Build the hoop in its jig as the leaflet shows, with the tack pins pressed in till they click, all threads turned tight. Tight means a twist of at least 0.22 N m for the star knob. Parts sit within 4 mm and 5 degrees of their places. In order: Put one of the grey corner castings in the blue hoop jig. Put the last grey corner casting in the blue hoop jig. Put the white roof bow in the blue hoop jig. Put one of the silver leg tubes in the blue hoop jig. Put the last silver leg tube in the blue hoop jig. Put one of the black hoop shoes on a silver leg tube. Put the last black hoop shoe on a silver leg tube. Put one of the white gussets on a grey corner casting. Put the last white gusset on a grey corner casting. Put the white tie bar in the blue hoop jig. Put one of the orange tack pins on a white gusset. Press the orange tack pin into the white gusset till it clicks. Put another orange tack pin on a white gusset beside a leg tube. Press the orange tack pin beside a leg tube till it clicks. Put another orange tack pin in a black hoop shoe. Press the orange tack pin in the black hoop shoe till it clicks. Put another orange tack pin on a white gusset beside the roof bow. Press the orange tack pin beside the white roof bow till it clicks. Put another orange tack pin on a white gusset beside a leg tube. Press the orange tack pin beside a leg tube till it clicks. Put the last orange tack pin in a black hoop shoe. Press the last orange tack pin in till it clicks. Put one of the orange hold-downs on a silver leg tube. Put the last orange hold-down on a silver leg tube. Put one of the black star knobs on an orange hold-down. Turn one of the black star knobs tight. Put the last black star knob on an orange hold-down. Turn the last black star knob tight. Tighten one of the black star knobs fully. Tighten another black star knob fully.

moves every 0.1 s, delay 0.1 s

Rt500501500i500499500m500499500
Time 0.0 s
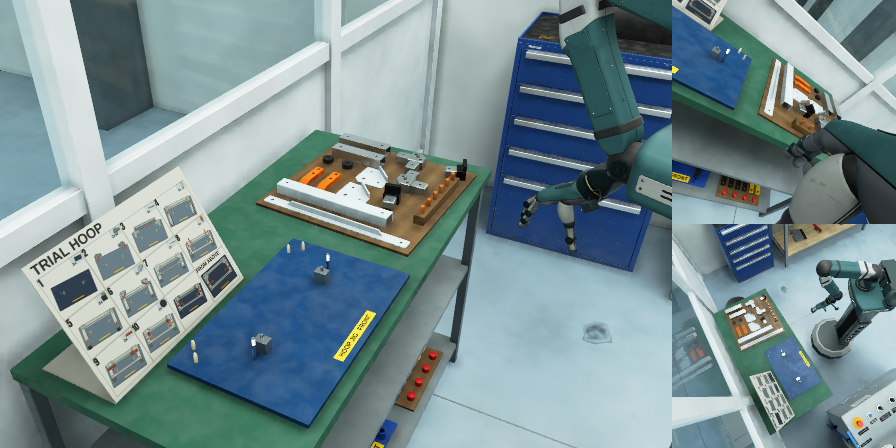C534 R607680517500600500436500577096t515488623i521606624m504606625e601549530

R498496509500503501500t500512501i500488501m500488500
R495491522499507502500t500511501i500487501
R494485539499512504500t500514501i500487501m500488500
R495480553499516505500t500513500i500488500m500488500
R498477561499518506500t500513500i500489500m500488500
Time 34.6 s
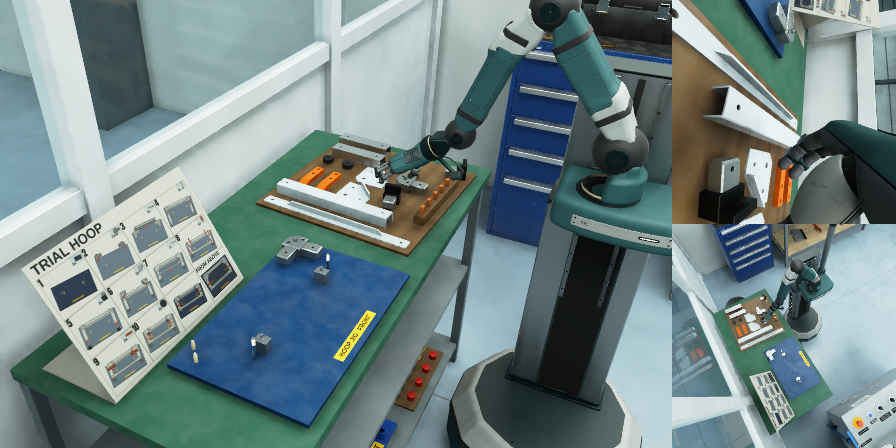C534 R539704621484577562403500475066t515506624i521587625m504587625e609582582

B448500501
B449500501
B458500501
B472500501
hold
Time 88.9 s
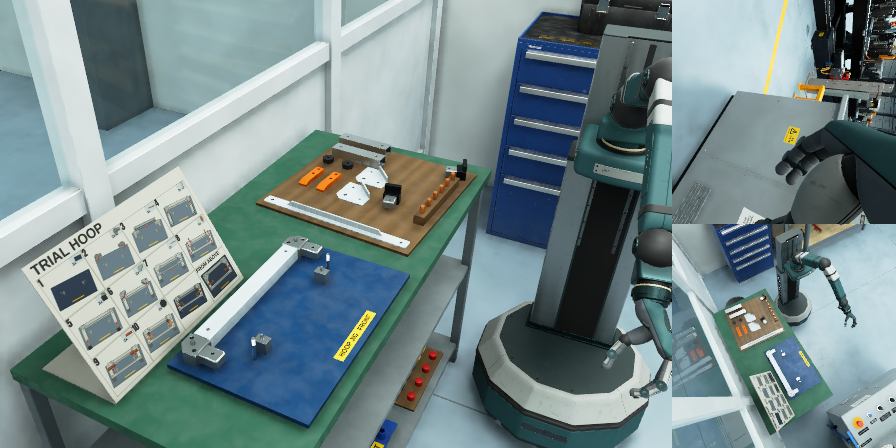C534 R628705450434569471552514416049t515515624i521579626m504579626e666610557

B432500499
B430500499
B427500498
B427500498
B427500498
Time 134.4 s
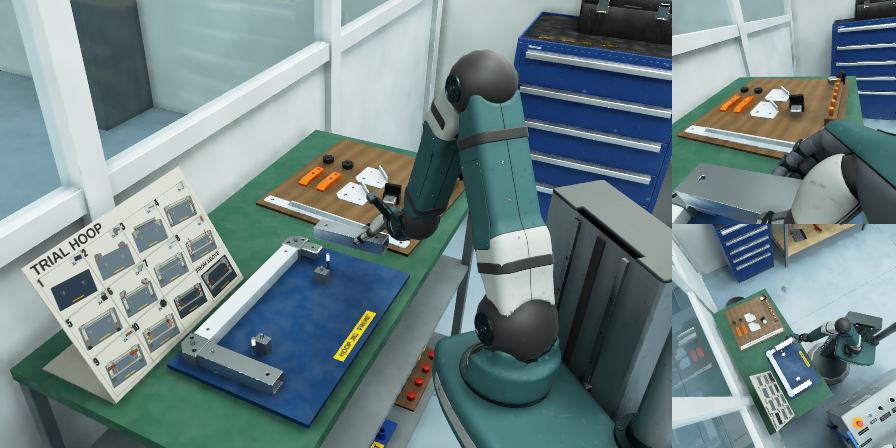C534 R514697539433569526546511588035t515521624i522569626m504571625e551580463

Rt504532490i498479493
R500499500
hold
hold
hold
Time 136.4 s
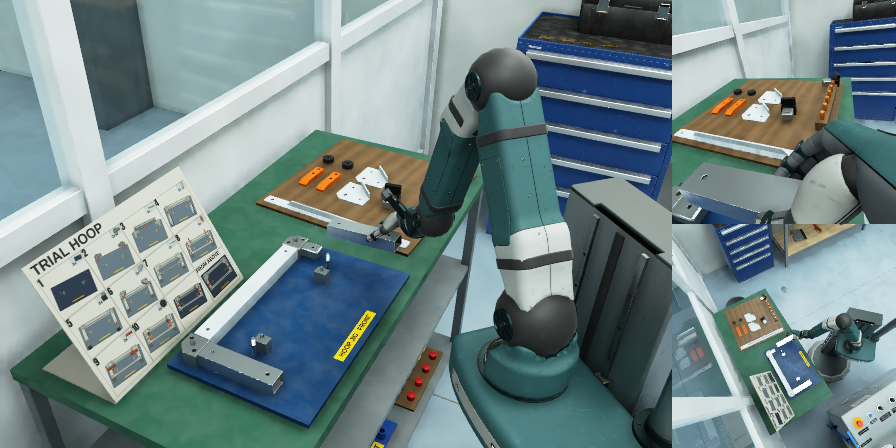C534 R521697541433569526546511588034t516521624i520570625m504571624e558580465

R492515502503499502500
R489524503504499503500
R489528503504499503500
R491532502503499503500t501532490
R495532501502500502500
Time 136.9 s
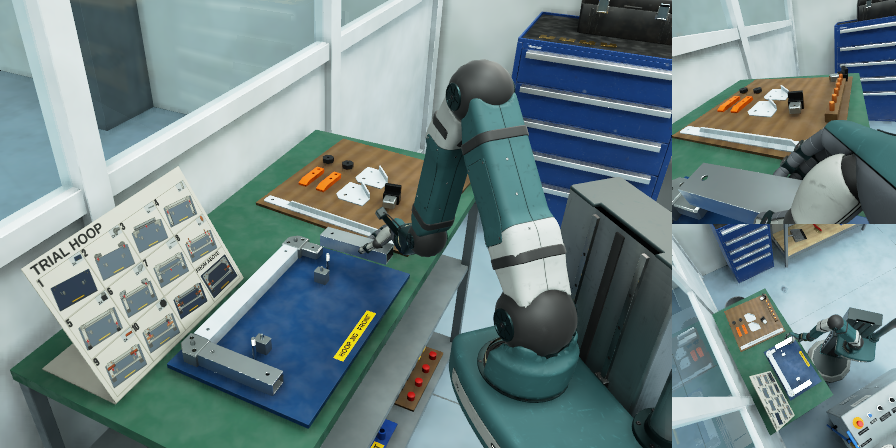C534 R517709543430565529544508590034t515521624i520570625m504571624e552590478

R499527500
R500519499
R500511499
R501506500
R500503500
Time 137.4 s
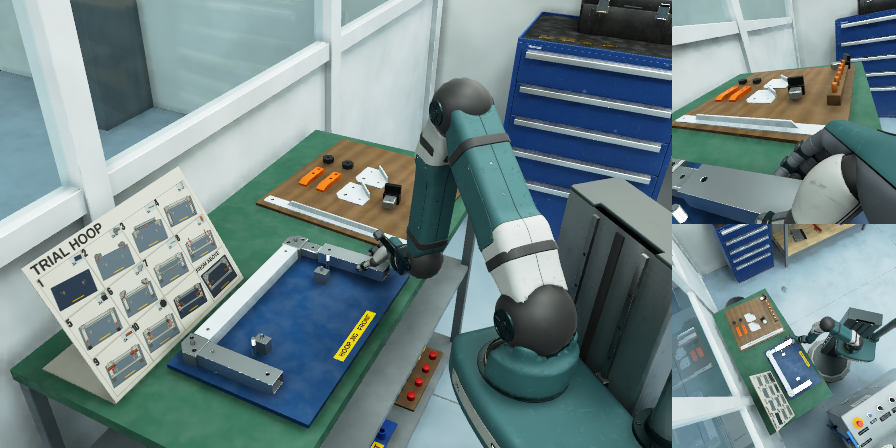C534 R516718543429564529544508590034t515521624i520569625m504571624e549598485

hold
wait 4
R501499500
hold
hold
hold
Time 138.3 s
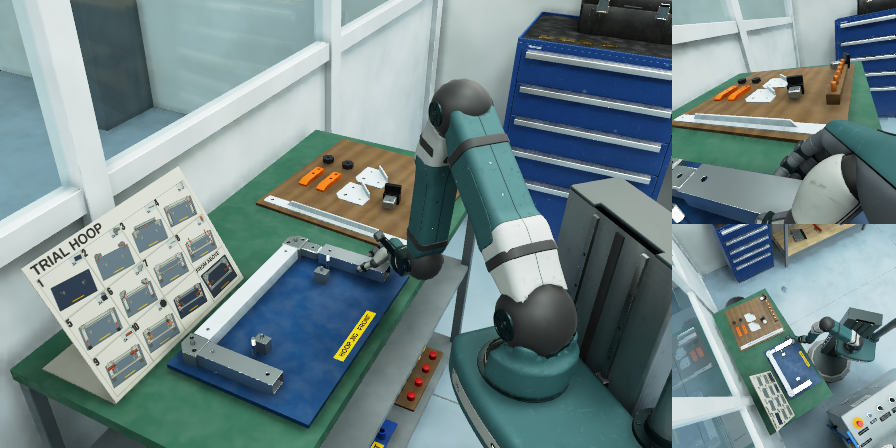C534 R516718543429564529544508590034t515521624i520569625m504571624e549599485

R499500500
R498502501499500501500
R497503501498501501500
R496501502
R495499502499500501500
R495499503
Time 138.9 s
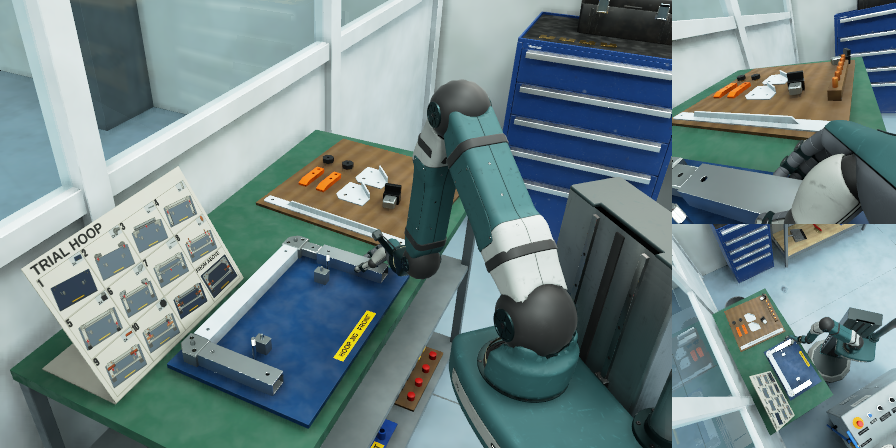C534 R515719544428564528544510589034t515521624i520569625m504571624e548599485

R495500503500499500500
R495500503
R495499503
R495499503
R495499502500500501500
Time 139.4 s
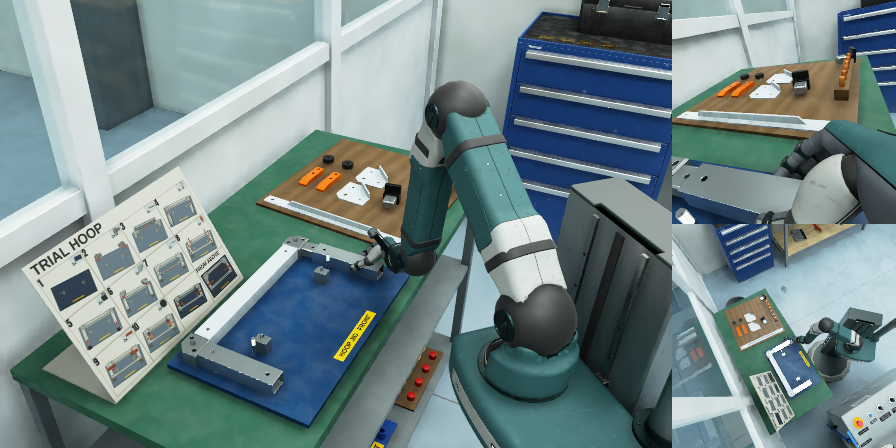C534 R512719545428564527543510590034t515521624i520569625m504571624e547599485

R494500502499500501500
R494500503
R495499503500499500500
R495499502500499500500
R495500502
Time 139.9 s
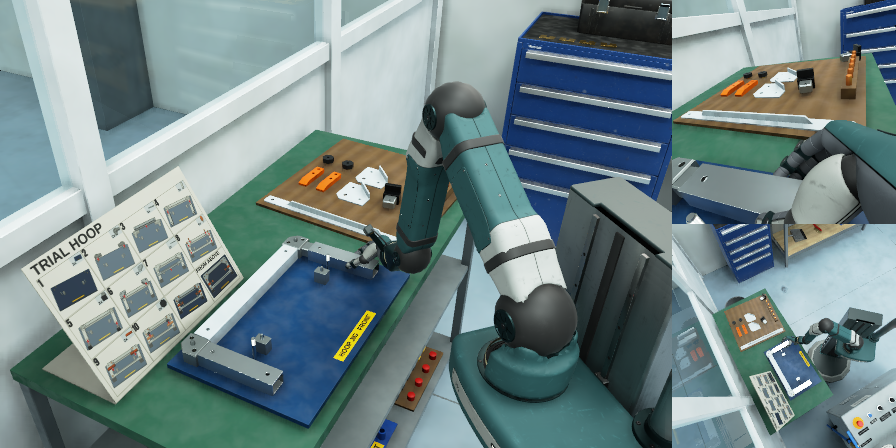C534 R510719547428564526542511590034t515521624i520569625m504571624e546600485

R495500503
R494499503
R494499502499499501500
R494500502
R495500503
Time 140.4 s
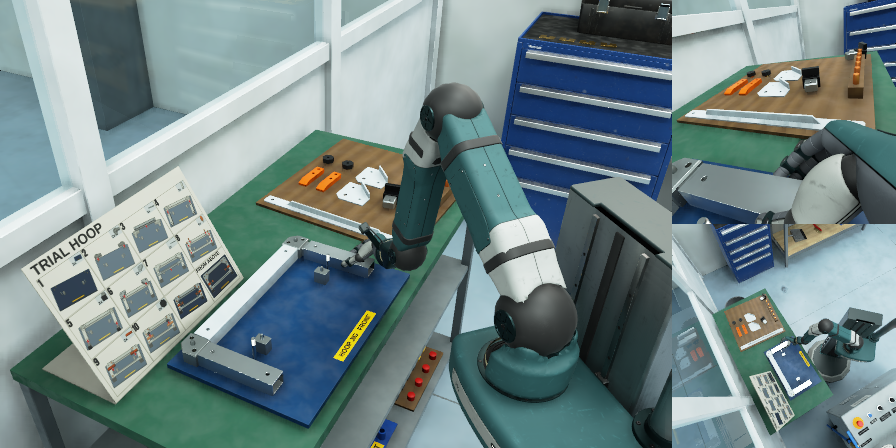C534 R507719548427564525542512590034t514521624i520569625m504571624e545600485

R495500503
R495500502
hold
hold
R498500499
R498500498
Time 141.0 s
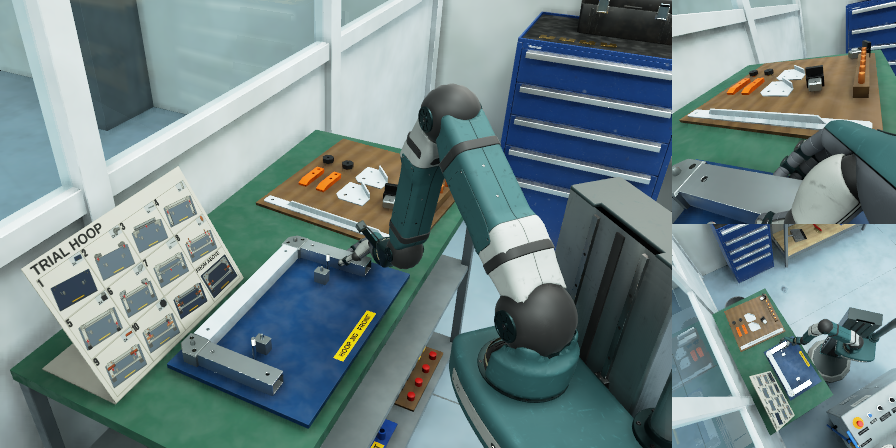C534 R506719549427563525541513590034t514521624i520569625m504571624e545601485

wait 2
Rt501525493i501484495m501491497
Rt500509499i500495499m500497500
Rt500499500i500501500m500501500
Rt500497500i499503500m500503500
Rt500496500i499505500m500505500
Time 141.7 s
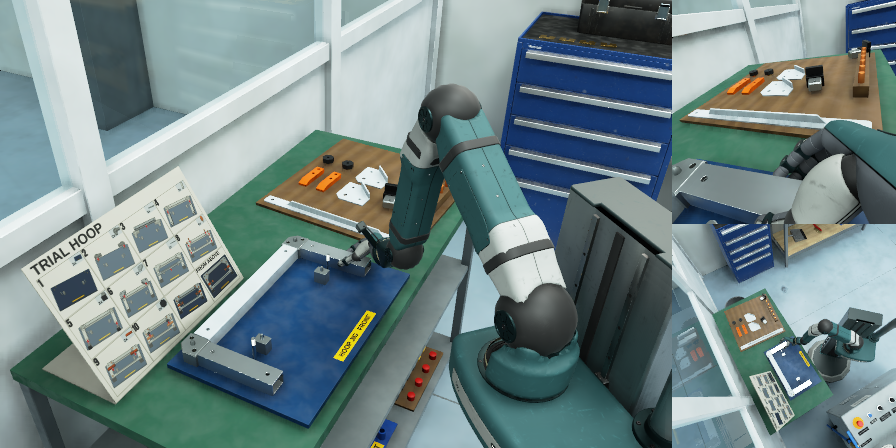C534 R506719549427563525541513590037t514519625i520570625m504572625e545601485

Rt501494500i500508500m500508500
R499500499t501496500i501507500
Rt501499500i501504500m500502501
R500499500
R500496500i501499500
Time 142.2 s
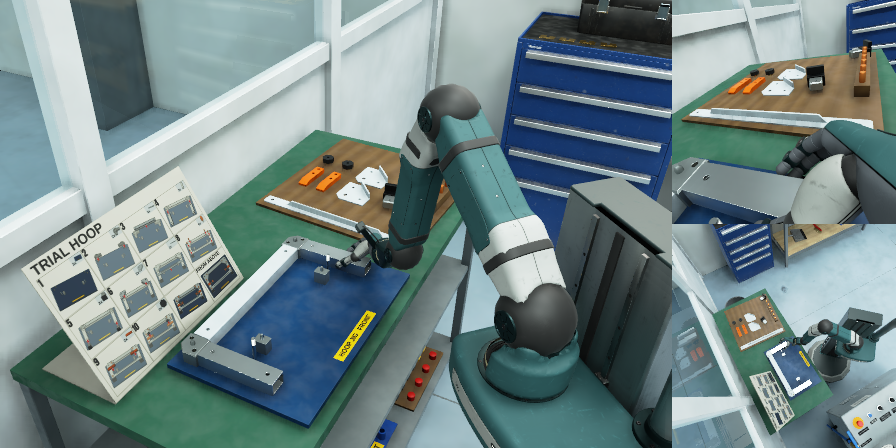C534 R505719549426563524541513590051t515514625i521579626m504580625e545601485

R500491500
R500484500
R500479500
R500485500
R500494500
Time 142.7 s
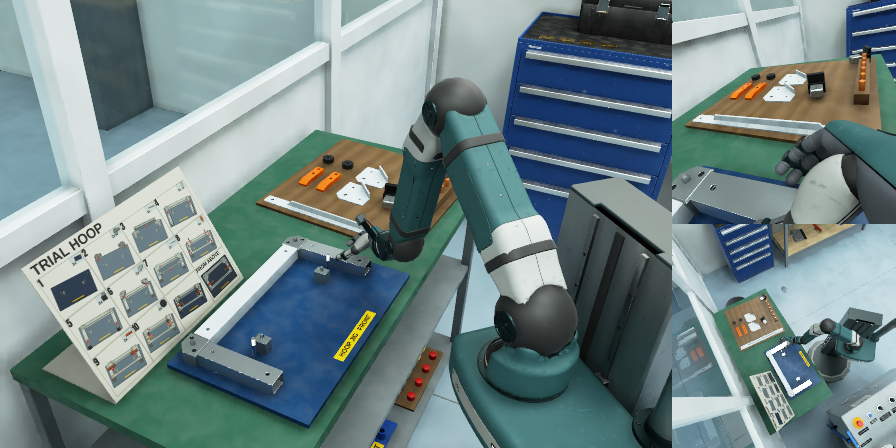C534 R505713549426563524541513590049t515515625i521578626m504579626e546596482

R499499500
hold
Rt500506500i500494500m501493500
R500493501t500512500i500488500m501487500
R501486504500500499500t500512500i500488500m500487500
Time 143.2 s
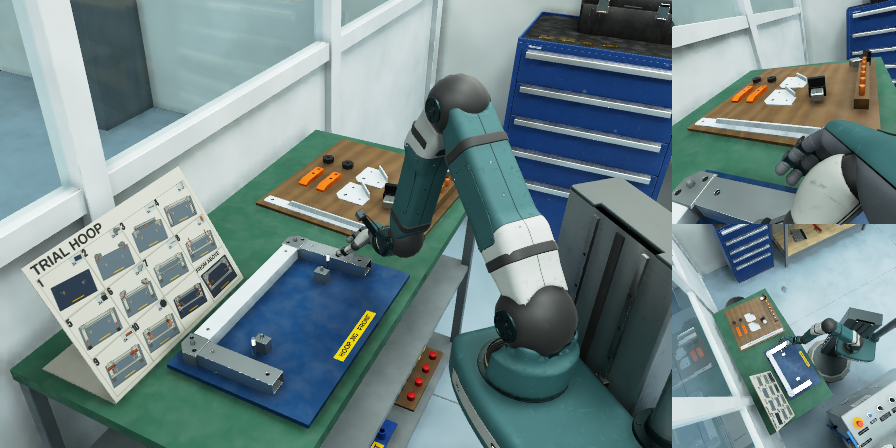C534 R505712549426563524541513590047t515516625i521577626m504578626e547595481

R503483515500499496500t500511500i500494500m500494500
R506485527500499493500t500504500i500495500m500495500
R509491540499498491500i500499500m500499500
R513495547499498489500t500504499i499495499m500496499
R516498550500497488500t500501499i500498499m500499499
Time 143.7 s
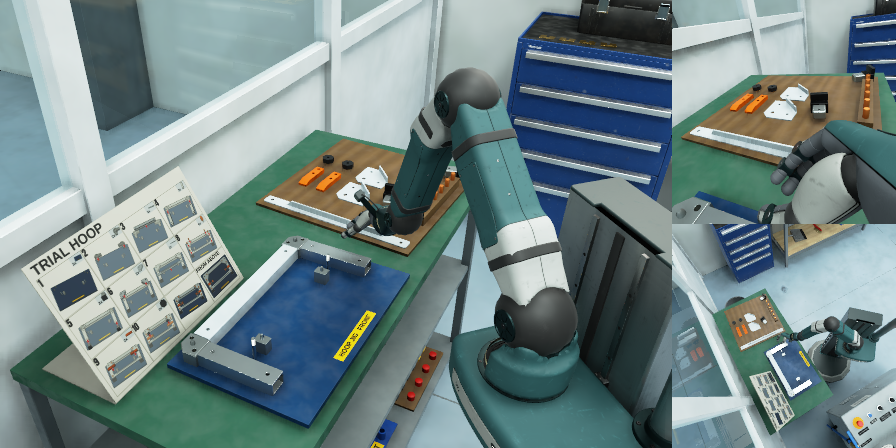C534 R507705559432569523540510591022t515528625i521565626m504564626e550592479

R518498551500497489500t500505499i500496499m500497499
R520499550499497489500t499500500i500500501m500501500
R523498549499497489500t500500501i500501501
R525498548499497490500m500501500
R526499548499497490500t500499500
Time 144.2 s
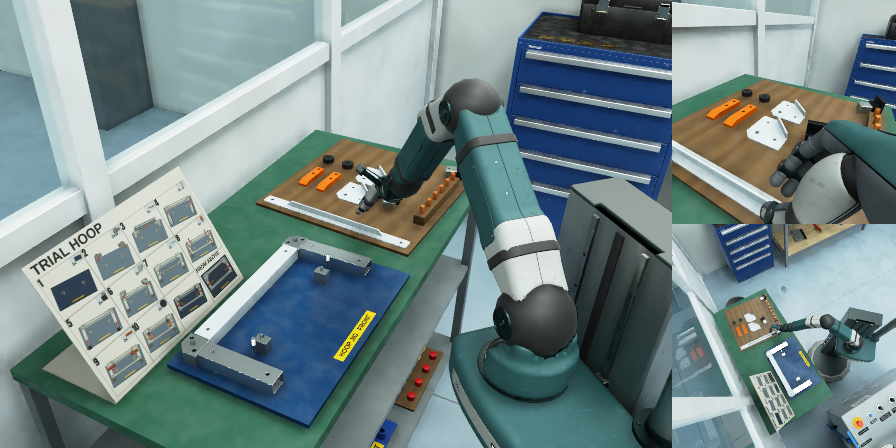C534 R516705585446582518537503593017t515531624i521563626m504563625e554600488

R527499547498497490500
R528499546498497491500
R530499545498497491500
R531499543499497491500
R527499536499497493500
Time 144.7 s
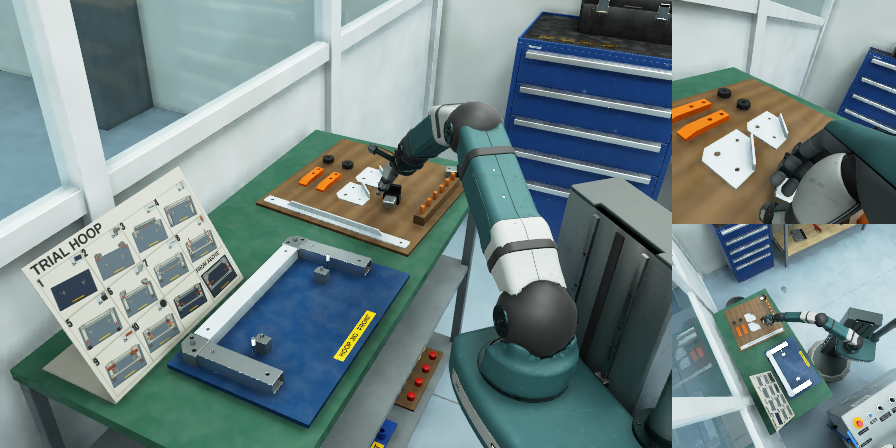C534 R531705611462592511531501595018t515530624i521563626m504563625e560619501

R522499527499498495500
R513499515500499497500
hold
R501499501
hold
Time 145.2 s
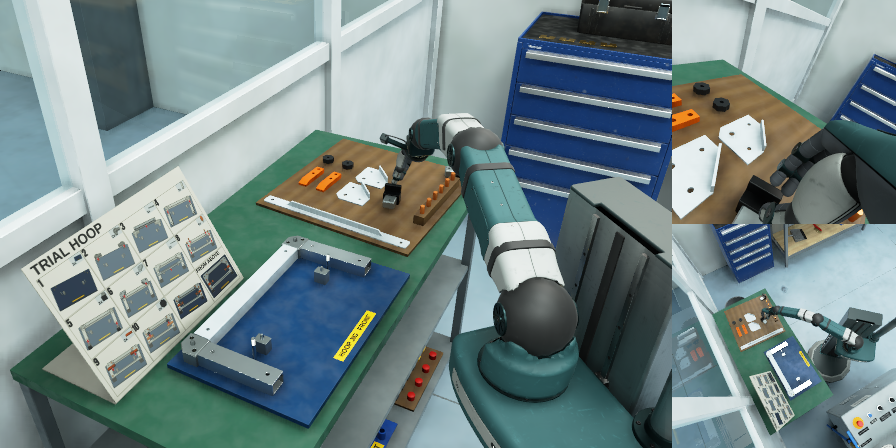C534 R538705621468594509528500596018t515530624i521563626m504563625e562628505

hold
hold
B500500509
B500500524
R498500499 B500500542
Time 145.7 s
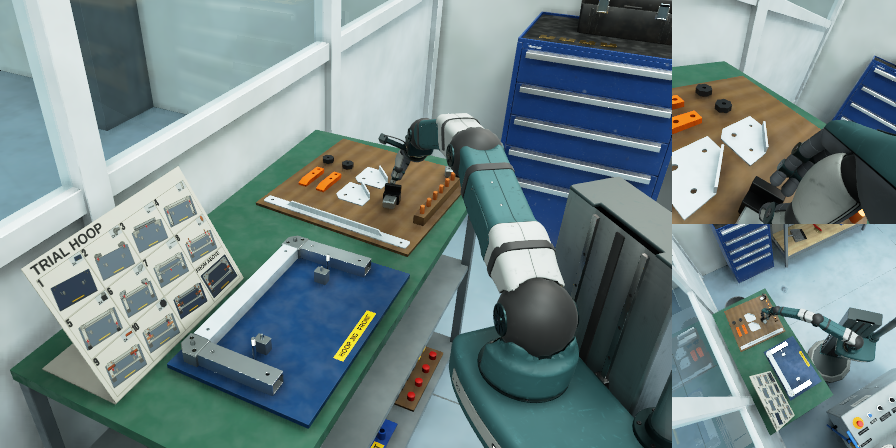C534 R533705620467594509525500597018t515530624i521563626m504563625e560628504

B500500556
R499500499 B500500566
B500500569
R499500500 B500500568
B500500561
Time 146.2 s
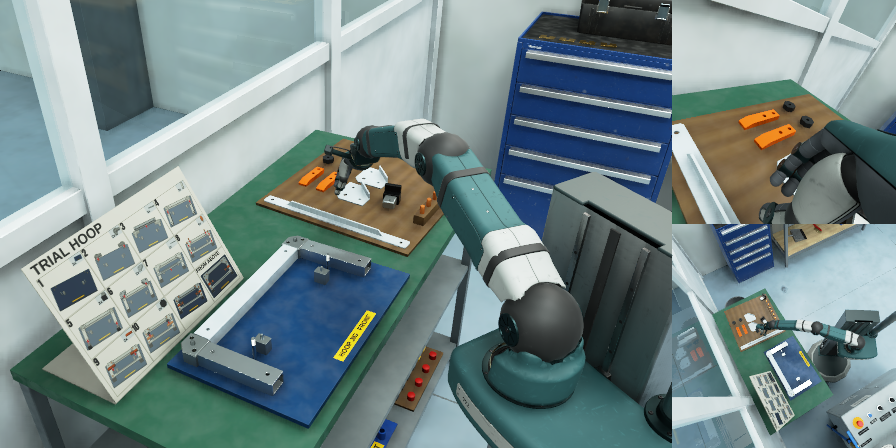C534 R495705605466594502505500600018t515530624i521563626m504563625e547628498

R500500500 B500500550
B500500534
R501500500 B500500517
R501500501 B494500504
R501500501 B481500499
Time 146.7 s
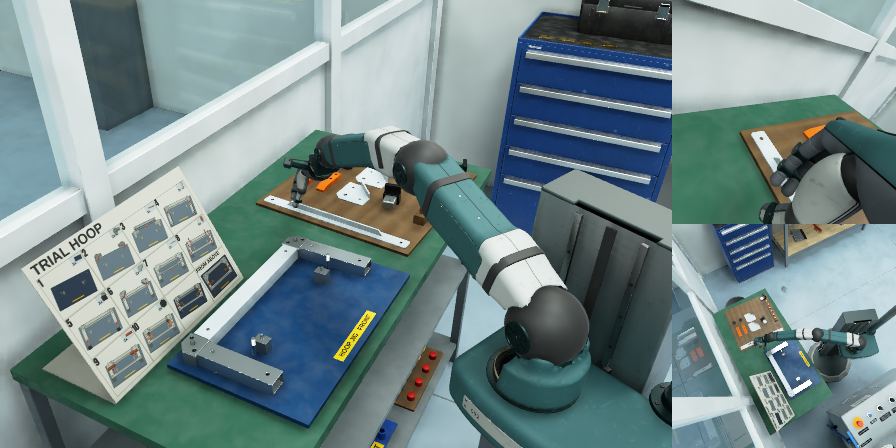C534 R473705591466594497492500600018t515530624i521563626m504563625e537628491

R502500501 B465500498
B452500499
B444500499
B442500499
B444500499
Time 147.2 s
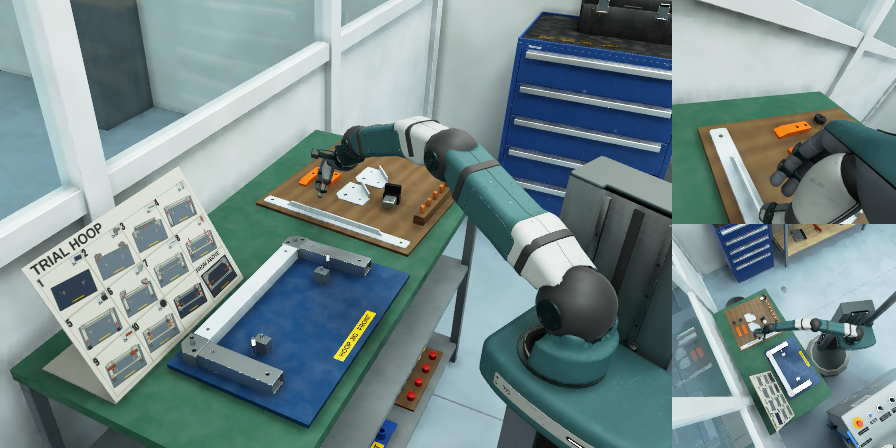C534 R493705607466594497492500600018t515530624i521563626m504563625e556628507

B451500499
B462500500
B478500500
B495500497
B511500485
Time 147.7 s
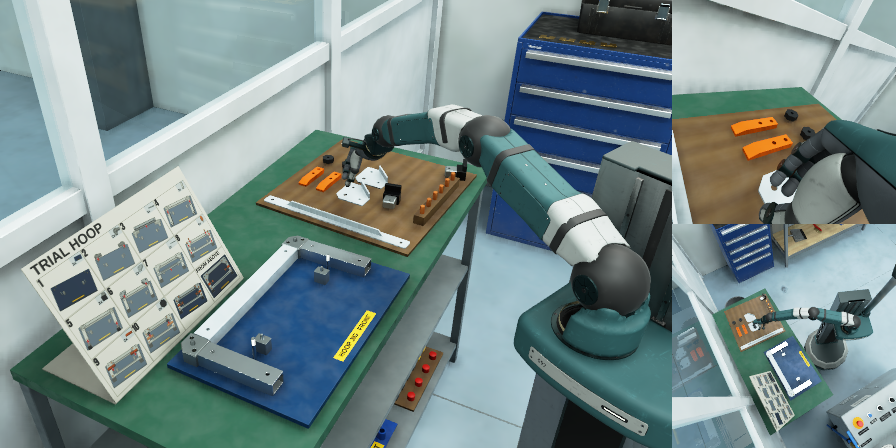C534 R506705618466594497493500600018t515530624i521563626m504563625e568628517

B525500469
R501499500 B536499452
R501499500 B545498439
R501500501 B550497431
B552497430
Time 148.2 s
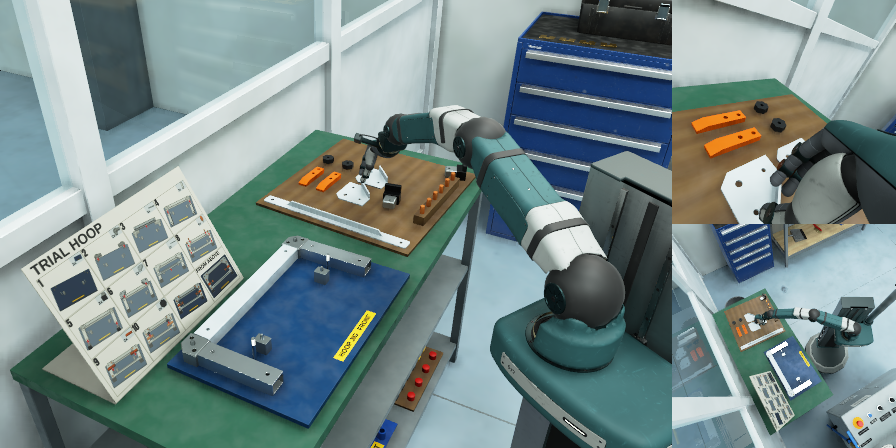C534 R519705624466594503508500600018t515530624i521563626m504563625e566628515

B549497434
B542498444
R501500500 B532499458
R500500500 B520499475
hold
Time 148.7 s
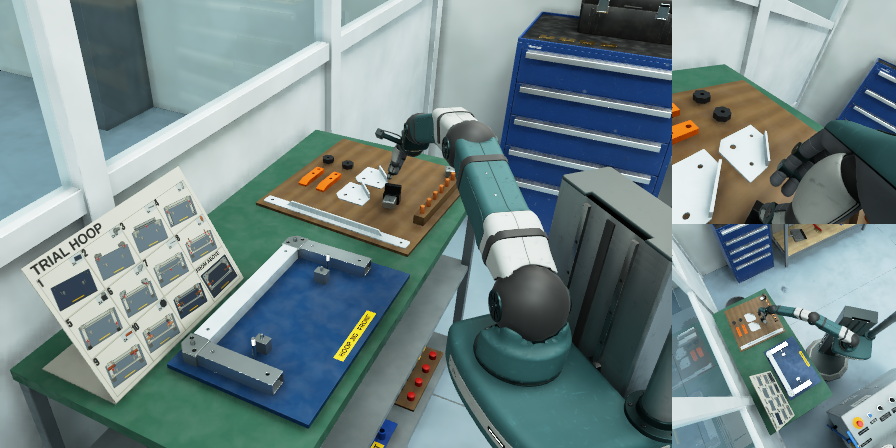C534 R537705629468594510528500596018t515530624i521563626m504563625e560628512

R500500500
hold
hold
hold
hold
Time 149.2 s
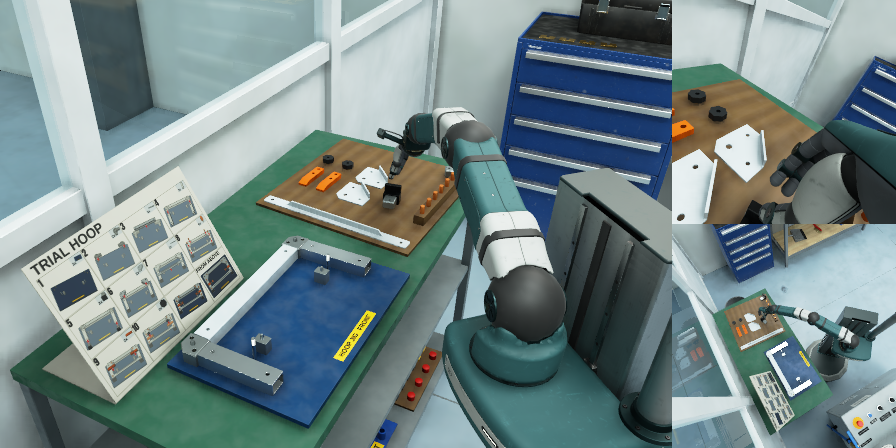C534 R537705629468594510528500596018t515530624i521563626m504563625e560628512

hold
R500505500
R500511500
R500517500
R500520500
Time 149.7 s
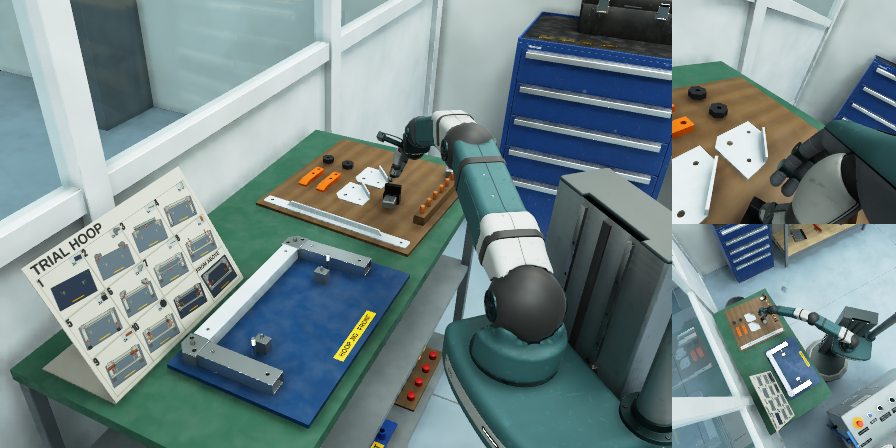C534 R537708629468594509528500596018t515530624i521563626m504563625e560629512

R500518500
R500514500
R500508500
R500506499
hold
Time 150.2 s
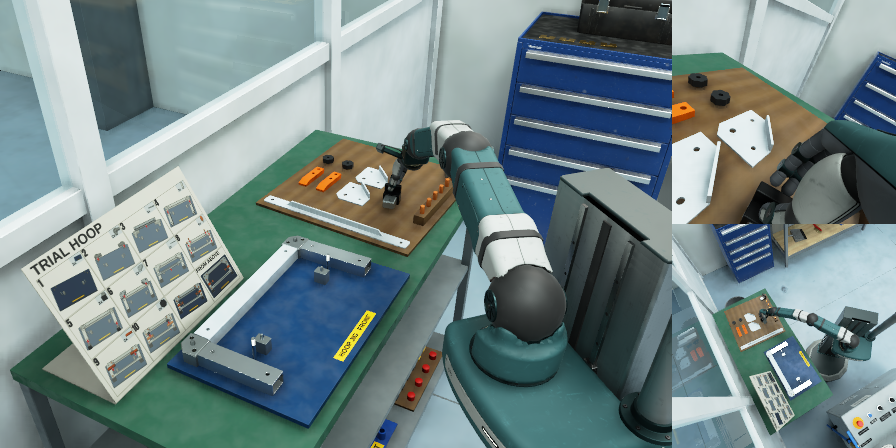C534 R537715629468594510528500596018t515530624i521563626m504563625e560634514

hold
hold
Rt500504500i500494499m500496500
hold
Rt500504500i500494500m500496500
Rt500504500i500496500m500496500
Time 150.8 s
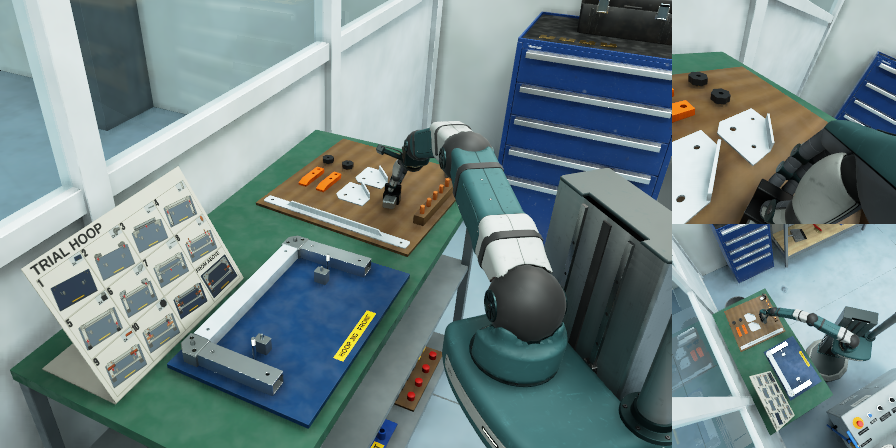C534 R537716629468594510528500596011t515533624i521559625m504560625e560634514

Rt500499500i500501500m500496500
R500500500m500495500
Rt501511496i499491497m500498498
Rt502525491i499483494m500495497
Rt504533485i499479491m501492495
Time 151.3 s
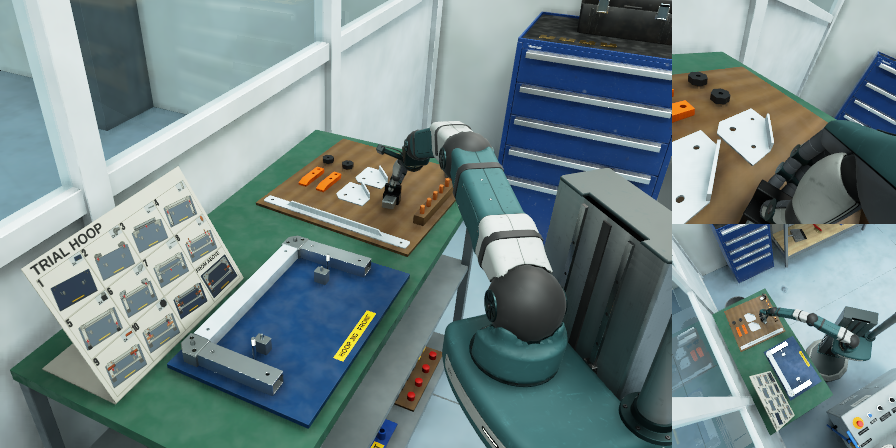C534 R537716629468594510528500596007t515534624i521556625m504557625e560634514

Rt504531486
hold
Ri504479491
hold
hold
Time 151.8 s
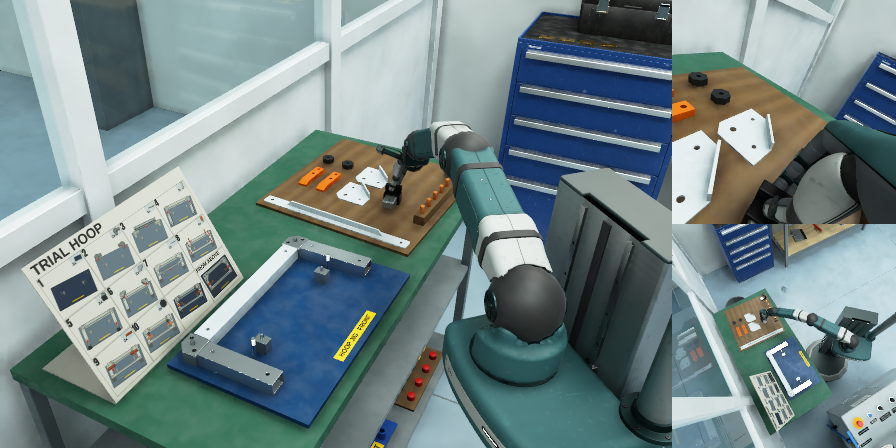C534 R537716629468594510528500596006t514536624i517556625m505557624e560634514

R500491500
R500479500
R500464500
R500454499499499499500
R496446496498496497500
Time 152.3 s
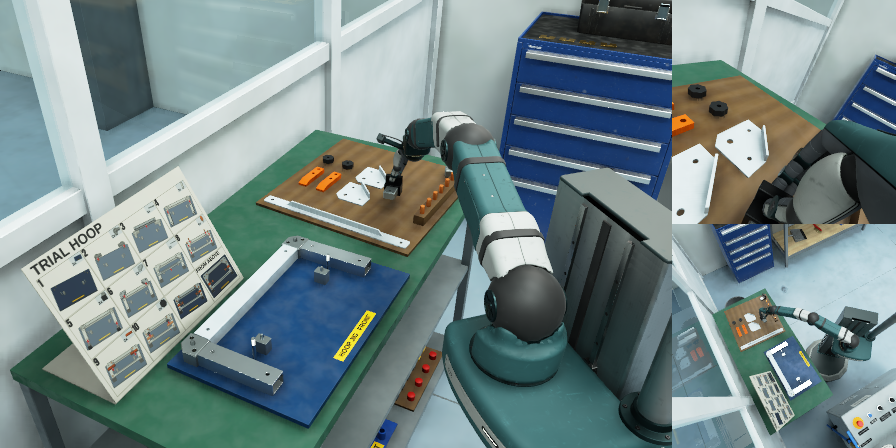C534 R537703629468594509528500596006t514536624i517556625m505557624e560627512

R491445491497492494500
R483461482494485490500
R478483475492479486500
R475497472491476485500
R475499470490475485500
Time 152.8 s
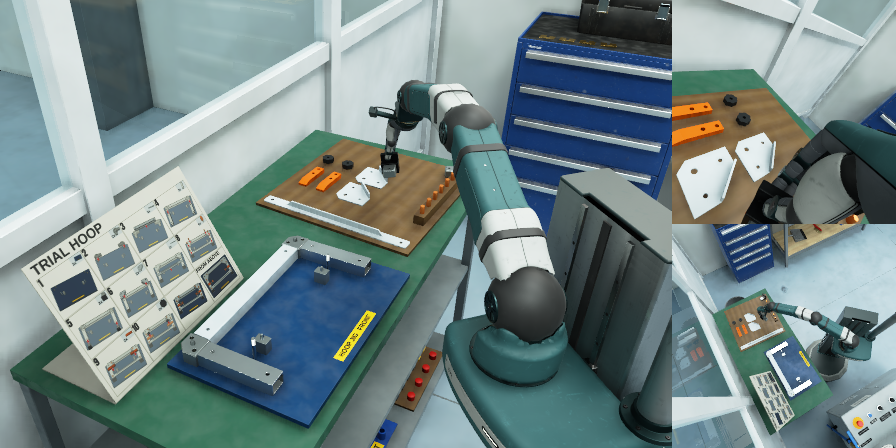C534 R529688618487599493500507600006t514536624i517556625m505557624e556618508

R477499469491474486500t504530486i502478489
R477499469491473486500
R478500470491473487500
R479500469491473488500i499481491
R480500468491473489500
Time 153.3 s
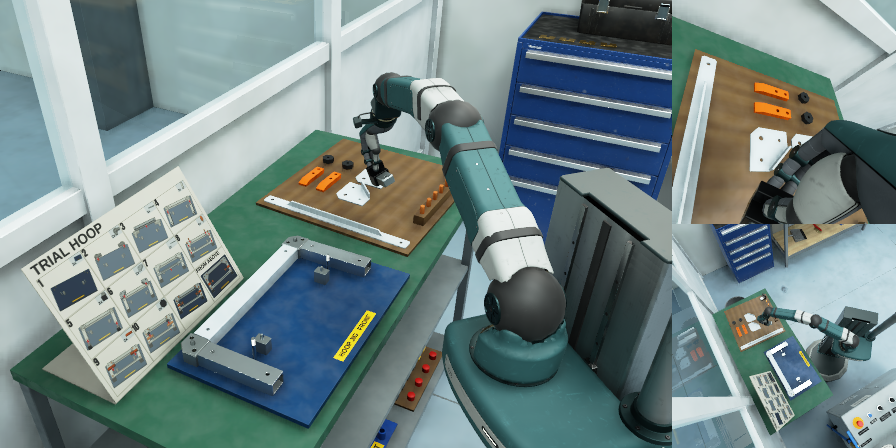C534 R520688602518596480459526587006t514535624i521555625m505558625e550615505

R481500468491473489500
R481501468491472490500t506530486i503478490m499491496
R483501468491472491500
R484501467491472491500
R485500467491472492500i500480491m501492497
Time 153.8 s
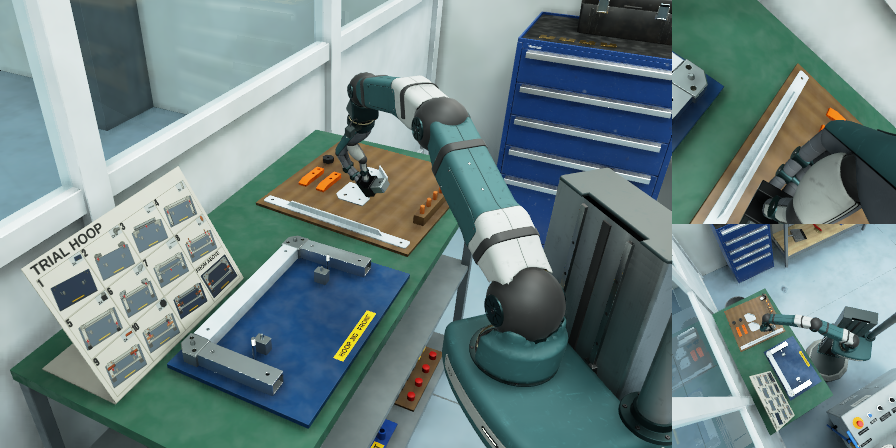C534 R512688585545588482429547553006t515535624i521555625m503557624e543612501

R487501467490472493500
R488501467490472493500
R489500467490471494500i502478489
R489500467490471495500
R490500467490472495500
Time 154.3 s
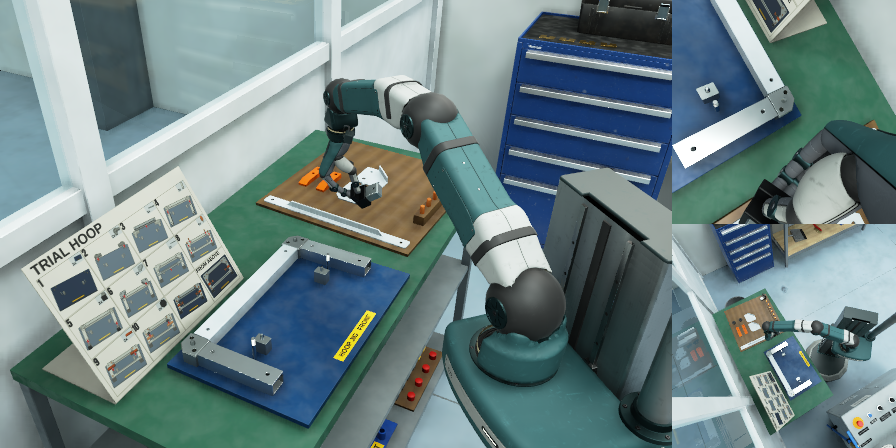C534 R507688570559580495420560509006t515535624i520556625m504557625e539609497

R492500467489472496500i498482491m500491495
R493500466489472496500i497484493
R494500466488472497500
R495500467488472498500
R496500467488472498500i497482491
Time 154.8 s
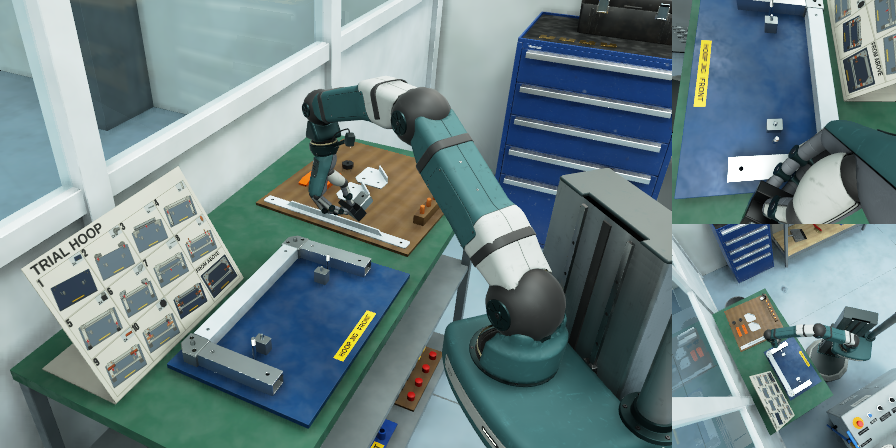C534 R503688552562577514436561453006t514536624i522556625m504558625e533604490

R497499467487473499500
R498499467487473499500
R499500468486473500500
R500499468486474500500
R501499468485474501500
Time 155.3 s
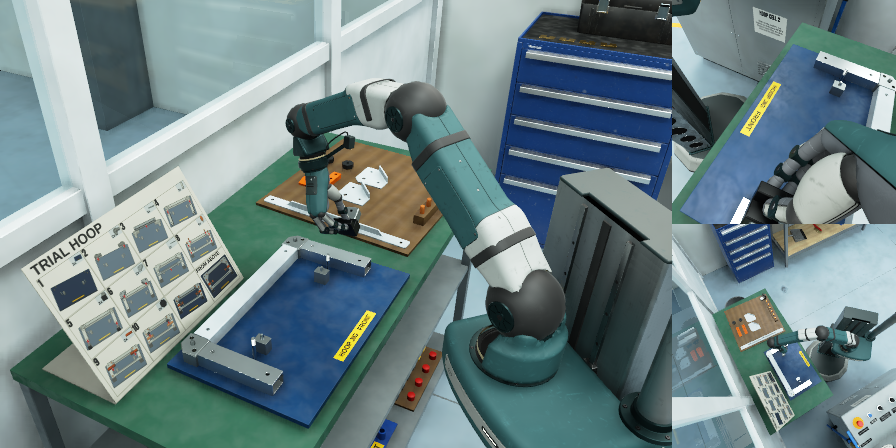C534 R502688535553581524469545416006t514536624i522555625m504558625e530599484

R502498469484474501500
R503499469483474502500
R503499470483475502500
R504498470483476502500t506530486
R505498471482477503500
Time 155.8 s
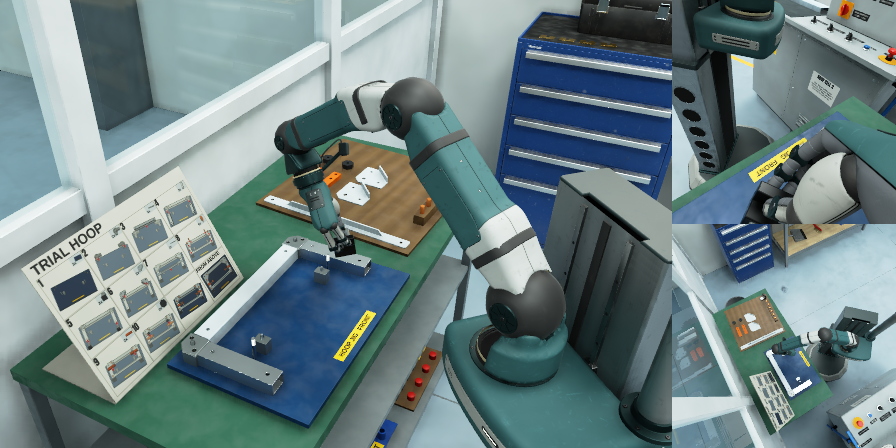C534 R503688519540590520512517402006t514536624i522555625m504558625e529595478

R505499475484481503500
R504499481487485502500
R502499490493492501500
hold
R501500500
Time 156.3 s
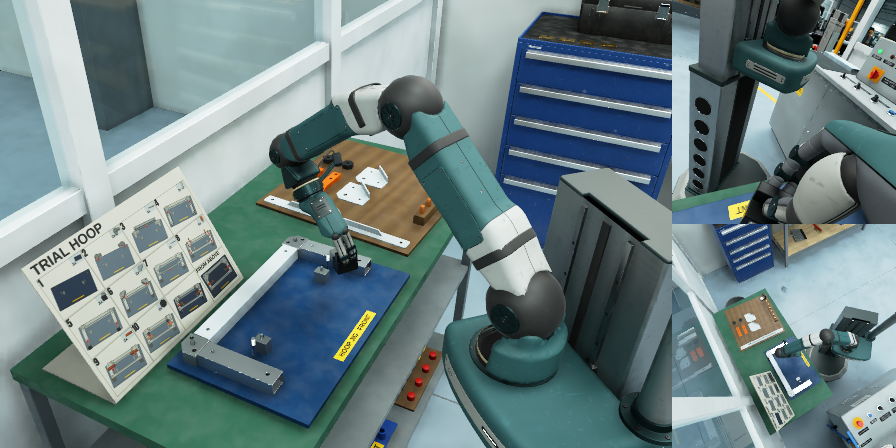C534 R505688510533594512533500406006t514535624i522555625m504558625e528594475

hold
R500500500500500500500 B500500501
R500499500 B500500508
B499500520
B497500536
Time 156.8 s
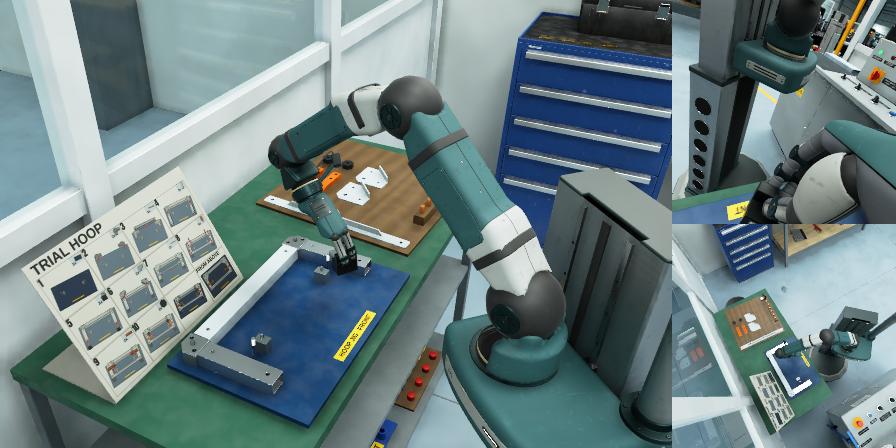C534 R503688508533594512535500406006t514535624i522555625m504558625e527594474

R499499499t507530486i498481491 B496500549
B495500559
B495500567
Ri503478489m500494497 B495500573
R500499499 B495500575
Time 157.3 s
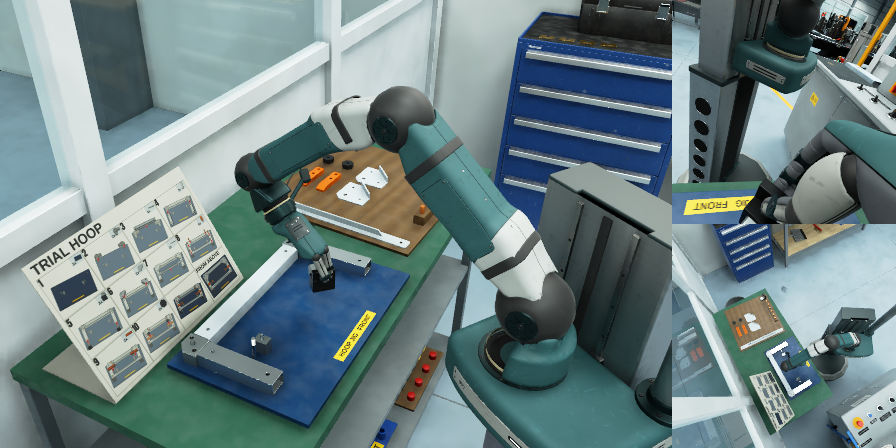C534 R493688492530594518553500415006t516535624i516556625m504555623e523594465

B495500574
Rt503531486i499480491m501495498 B496500569
B497499561
B497500551
B498500538
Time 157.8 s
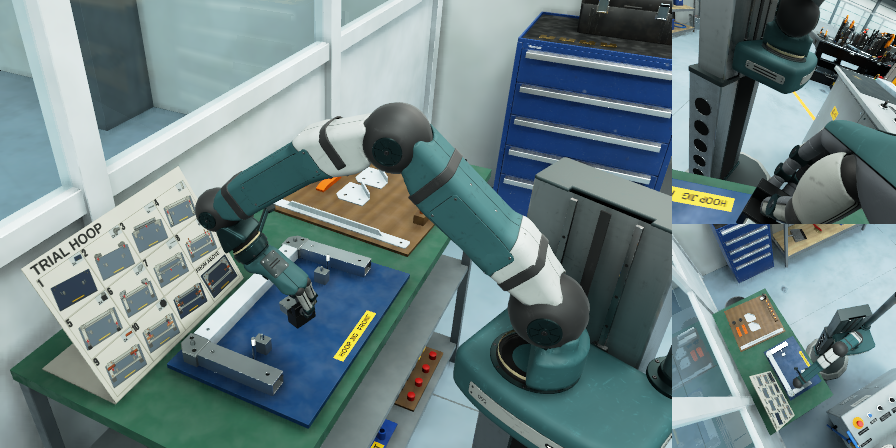C534 R484688468524594525572500431006t516536624i522556625m504557624e521594449

R501500501t503530486m500492496 B499500524
R500500501 B499500512
R500499502 B496500516
R500499501 B491499530
B485499547
